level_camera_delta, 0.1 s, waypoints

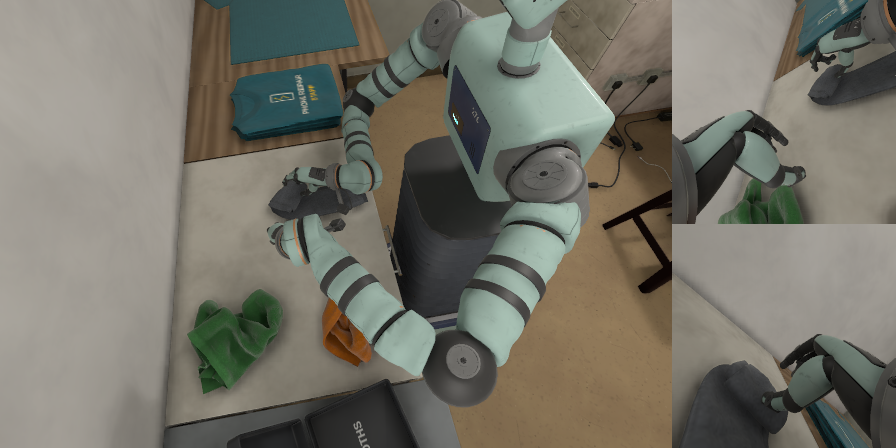R -149 753 562, -57 81 15, -78 -59 21, 25, tips 13 13 104, 13 65 105, 5 36 62. L -141 687 349, 0 100 0, 76 1 -65, 22, tips 13 -15 104, 13 -64 105, 6 -36 62. Base. Camera 1648, -4 86 51, 100 5 0

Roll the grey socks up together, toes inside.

R497488502495503483501t500500500i500501500m500500499 L500500500500500500499t500500500i500500500m499500500 B500500500
